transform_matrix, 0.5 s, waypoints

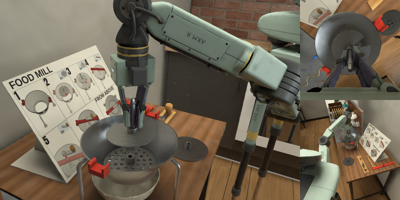R 803 -109 208, 0 0 -100, -96 29 1, 12. Base. Camera 1091 298 497, -58 -69 -44, -78 62 4
matrix: -0.290 -0.957 -0.005 0.803 -0.957 0.290 0.002 -0.109 -0.001 0.005 -1.000 0.208; gripper: 0.012
base: 0.000 0.000 0.000

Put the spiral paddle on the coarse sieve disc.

matrix: -0.292 -0.957 -0.002 0.811 -0.957 0.292 0.004 -0.103 -0.004 0.003 -1.000 0.174; gripper: 0.000
